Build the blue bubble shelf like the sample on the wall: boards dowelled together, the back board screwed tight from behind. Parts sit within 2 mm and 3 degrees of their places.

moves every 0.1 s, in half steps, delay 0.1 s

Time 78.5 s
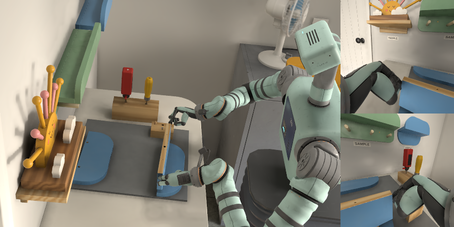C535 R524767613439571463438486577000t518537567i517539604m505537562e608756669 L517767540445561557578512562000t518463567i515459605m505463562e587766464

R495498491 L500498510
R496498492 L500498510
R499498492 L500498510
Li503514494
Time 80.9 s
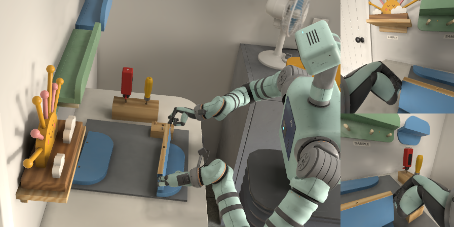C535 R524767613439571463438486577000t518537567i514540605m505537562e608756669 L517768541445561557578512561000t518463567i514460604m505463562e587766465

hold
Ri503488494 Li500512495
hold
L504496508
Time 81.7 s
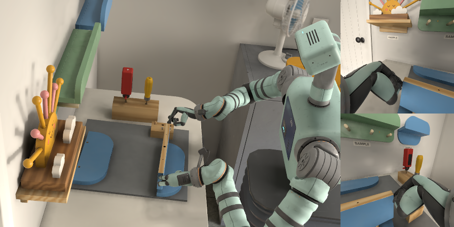C535 R524767613439571463438486577000t518537567i514542605m505537562e608756669 L517768541445561557578512562000t518463567i515461604m505463562e587766465

R502496491i504485494
R503496490 L505496507
L507496508
Ri504487494
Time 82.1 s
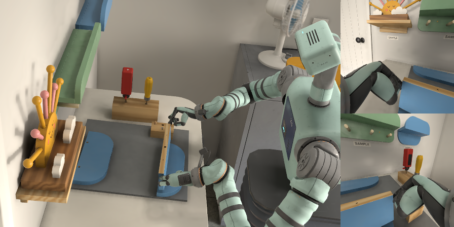C535 R524767613439571463438486577000t518537567i514539604m505537562e608756669 L518767540445561557578512561000t518463567i514460604m505463562e588766464

Ri504487494 L505498507
Ri503488494 Li503512495
hold
Ri503489495 Li503512495
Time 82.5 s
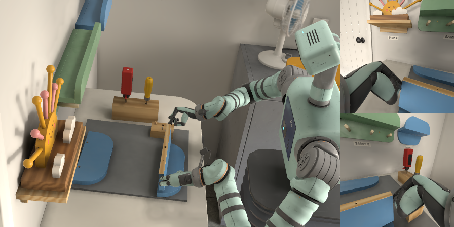C535 R524767613439571463438486577000t518537567i515539604m505537562e608756669 L518767540445561557578512561000t518463567i514460605m505463562e588766464

Ri504488494
hold
Ri503487494
Ri504487494 Li502510496
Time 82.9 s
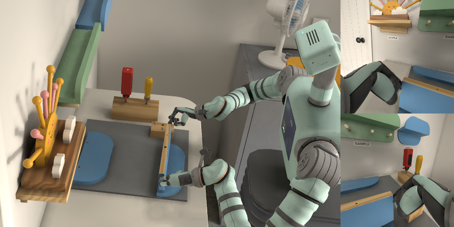C535 R524767613439571463438486577000t518537567i514539604m505537562e608756669 L518767540445561557578512561000t518463567i514461604m505463562e588766464

hold
hold
L501496508
hold
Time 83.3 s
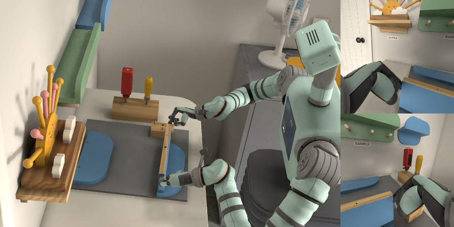C535 R524767613439571463438486577000t518537567i514540604m505537562e608756669 L518767540445561557578512561000t518463567i514460604m505463562e588766464

R499496492 L501498508i502510496
R498496493 L501498508
L501496508
R499498492 L499496507i501509496
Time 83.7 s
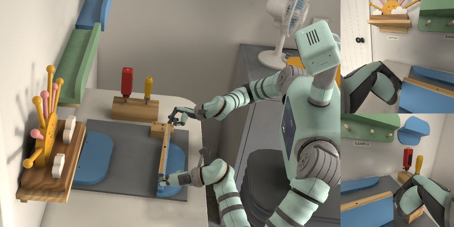C535 R524767613439571463438486577000t518537567i514540604m505537562e608756669 L517767540445561557578512561000t518463567i515460604m505463562e588766465

L499496507i501509496e490494502
R499496492 L501498508i500509496
R500498490i504486494
Li497508496
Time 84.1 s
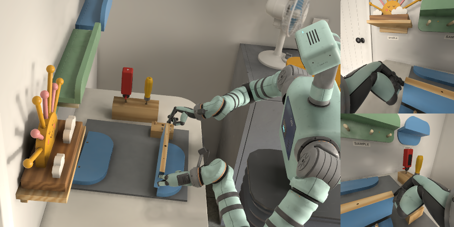C535 R523767613439571464438486577000t518537567i514543605m505537562e608756669 L517767540445561557578512562000t517463567i519463604m505463562e587766464

R502500488i504484493 L504500511i497507497
Ri505483493 Li497506497
R500500490i505482492 L502500510
R500502490i505482492 L502502510i498506497
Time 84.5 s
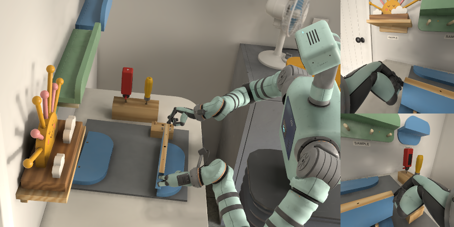C535 R523767613439571463438486577000t518537567i514540605m505537562e608756669 L517768541445561557578512562000t518463567i514461604m505463562e587766464

R502502491 L504502508i500507497
R505502491 L505502507
L505502507
Ri504487494 Li501509496
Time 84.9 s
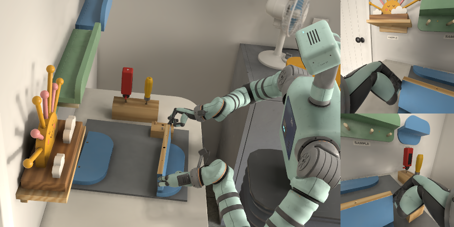C535 R524768613439570463438486577000t518537567i515538604m505537562e609756669 L517768541445561557578512561000t518463567i514458605m505463562e587766464

Ri504488494 Li501510496
hold
hold
Ri503490495
hold
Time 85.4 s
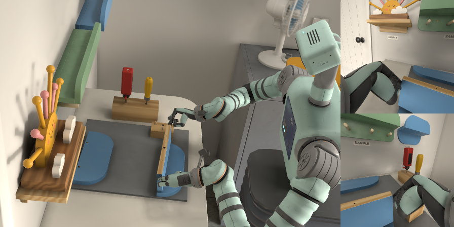C535 R524768613439570463438486577000t518537567i515537603m505537562e609756669 L517768541445561557578512562000t518463567i514457605m505463562e587766464

Ri502492496 Li502512495
R502498491 Li502513495
R503498493i502492497 L502498510
R505500494
R504500495i502492497e496498499 L504496511i503513495
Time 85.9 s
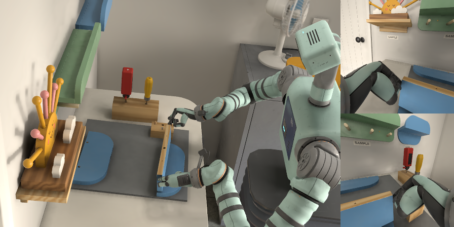C535 R524768613439570463437486577000t518537567i515539604m505537562e609756669 L517769541445561557578512562000t518463567i514458605m505463562e587766464

Re493498499 L504498511
R502498494 L502502510
R500496490i497491496 L502502510
R499496489 L504500511
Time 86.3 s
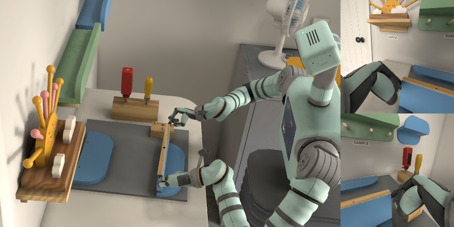C535 R524768614439571464438486577000t518537567i521539604m505537562e609756670 L517769541445561557578512562000t518463567i514458605m505463562e587766464

R496496489i497491496
R496498492i500491496 L504500508
R496498492
hold
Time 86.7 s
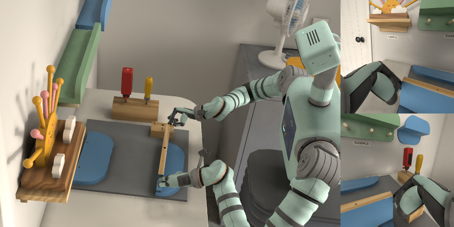C535 R523768614439571463438486577000t518537567i515539604m505537562e608756670 L517769541445561557578512562000t518463567i514460605m505463562e588766464

R499500492
R499502492 L505500509
hold
L504500508
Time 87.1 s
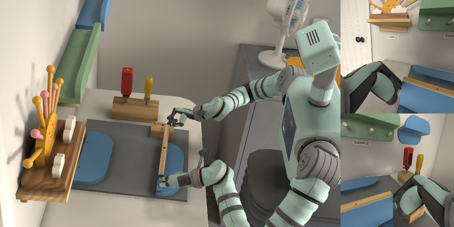C535 R523768614439571463438486577000t518537567i515539604m505537562e608756670 L518769541445561557578512562000t518463567i514460605m505463562e588766465

hold
hold
Ri501491496
Ri501491496 Li502510496
Ri499492496
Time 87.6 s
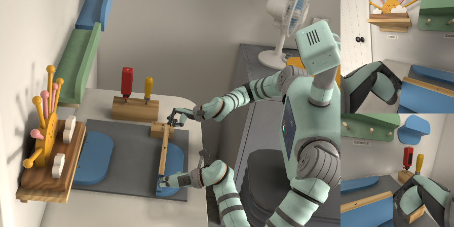C535 R523768614439571464438486577000t518537567i518539604m505537562e608756670 L518769541445561557578512562000t518463567i514460605m505463562e588766464

R503498487
R504498485i496494497 Li502512495
R505498491
R506500492i501491496 Li502511495
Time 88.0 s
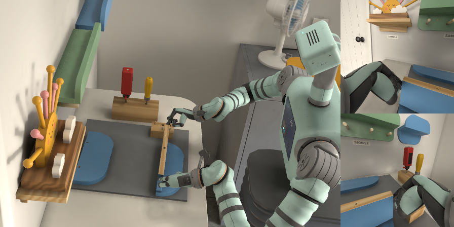C535 R523768613439571463438486577000t518537567i514541605m505537562e608756670 L518769541445561557578512562000t518463567i515460605m505463562e588766465

R505502494 L502502507
R502502494 L502504507
R501504493i500492497 L504504508i503511495
Ri501490496 L504504508
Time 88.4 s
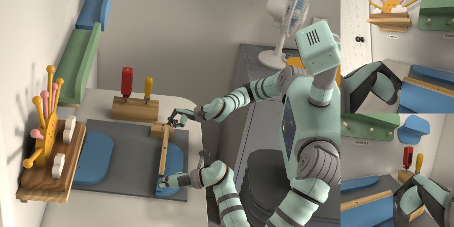C535 R524769613439570463438486577000t518537567i514542605m505537562e609756669 L517770541445561557578512561000t518463567i514460604m505463562e588766464

Ri500491497
Ri501489496
Ri502489496
Ri502488495
R503500497i502488495 L502500507
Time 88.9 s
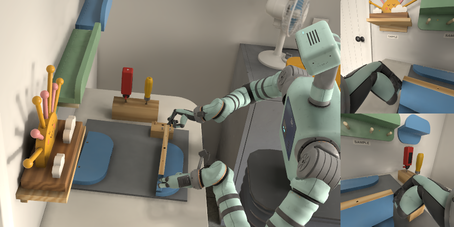C535 R524769613439570463438486577000t518537567i514542605m505537562e609756669 L517770541445561557578512561000t518463567i514460604m505463562e588767464

R503498503 L503498500
R502494507 L502496494i503511495
R504488511i502490496 L502488488i503510495e496488486
R506476512 L503478487i502507497
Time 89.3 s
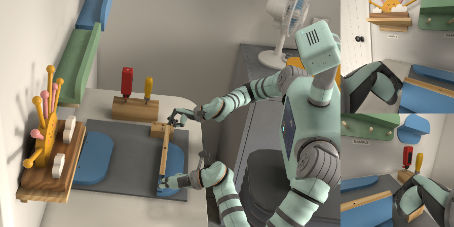C535 R523769615440570463437487577000t518537567i515535603m505537562e610755671 L517770540446561558578512561000t518463567i516467602m505463562e588765462

R504462508e492484509 L503462490
R501456498501500498500i499501500e480488502 L503456500i499496502
R499468482499500494500i499503501e469500488 L502466517499498494500i499494503
R497482469497498488500 L503480531497498488500i499495502
